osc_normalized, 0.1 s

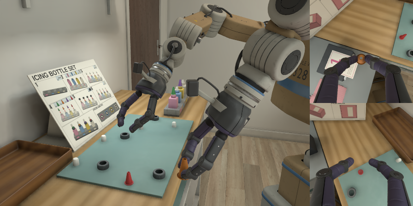R 639 -22 184, 61 36 -71, 51 -86 0, 31, tips 0 -24 146, 0 23 147. L 562 199 184, 54 -9 -84, -17 -99 -1, 12, tips 0 14 146, 0 -14 146. Base. Camera 700 558 425, -21 -93 -30, -97 22 0

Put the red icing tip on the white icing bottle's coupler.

[0.000, 0.000, 0.000, 0.000, 0.000, 0.000, 0.52, 0.000, 0.000, 0.000, 0.000, 0.000, 0.000, 0.000, 0.000, 0.000, 0.000, 0.000, 0.000, 1.00, 0.000, 0.000, 0.000, 0.000, 0.000, 0.000, -0.001, 0.000, -0.002]
